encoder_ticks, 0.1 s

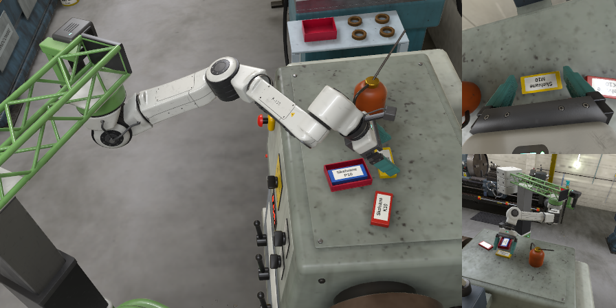R joints 52 108 90 67 108 76 -60, 494 -751 42, 29 -57 -76, -89 -46 0, 94. Torso joints 594. Camera -293 -859 943, 53 39 -75, 48 -87 -11
2645,3280,3066,2811,3271,2914,1367,94,594

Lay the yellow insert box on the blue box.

2639,3271,3071,2824,3279,2907,1357,94,595
